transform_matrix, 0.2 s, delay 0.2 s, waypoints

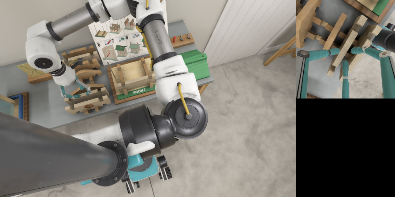R 355 130 115, -1 0 -100, -100 3 1, 32, tips 0 -23 198, 20 11 198, -18 11 198. Base. Camera -38 -97 792, 35 -9 -93, -32 -95 -3
matrix: -0.035 -0.999 -0.007 0.355 -0.999 0.035 -0.001 0.130 0.001 0.007 -1.000 0.115; gripper: 0.032; thumb: 0.000 -0.023 0.198; index: 0.020 0.011 0.198; middle: -0.018 0.011 0.198
base: 0.000 0.000 0.000

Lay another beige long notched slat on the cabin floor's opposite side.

matrix: -0.035 -0.999 -0.006 0.355 -0.999 0.035 0.000 0.130 0.000 0.006 -1.000 0.100; gripper: 0.040; thumb: 0.000 -0.026 0.199; index: 0.023 0.013 0.199; middle: -0.023 0.014 0.199
base: 0.000 0.001 0.000
